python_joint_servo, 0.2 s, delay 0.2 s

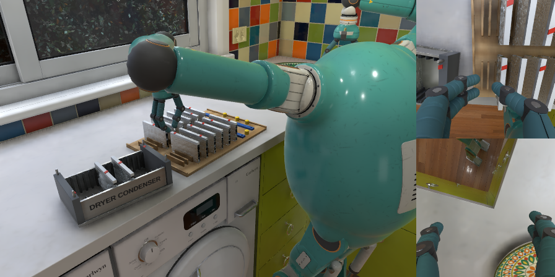R joints 72 104 -36 125 -63 99 -166, 311 -348 201, 1 1 -100, 84 54 1, 126, tips 0 -75 146, 12 74 147, -12 74 147. L joints 97 112 -82 126 -73 85 -42, 316 406 128, 0 1 -100, 25 -97 -1, 18, tips 0 18 146, 12 -17 147, -12 -17 147. Torso joints 477. Base. Camera -514 767 525, 77 -46 -45, -52 -85 -3
right.servo_j([1.252, 1.820, -0.634, 2.184, -1.102, 1.733, -2.901])
right.gripper.move(0.126)
right.move_thumb(0.000, -0.075, 0.146)
right.move_index(0.012, 0.074, 0.147)
right.move_middle(-0.012, 0.074, 0.147)
left.servo_j([1.685, 1.961, -1.425, 2.191, -1.272, 1.485, -0.736])
left.gripper.move(0.018)
left.move_thumb(0.000, 0.018, 0.146)
left.move_index(0.012, -0.017, 0.147)
left.move_middle(-0.012, -0.017, 0.147)
torso.move(0.477)
base.move(0.000, 0.000, 0.000)

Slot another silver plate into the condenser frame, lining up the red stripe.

right.servo_j([1.251, 1.821, -0.634, 2.184, -1.101, 1.732, -2.901])
left.servo_j([1.692, 1.875, -1.392, 2.219, -1.266, 1.488, -0.590])
left.move_middle(-0.012, -0.016, 0.147)
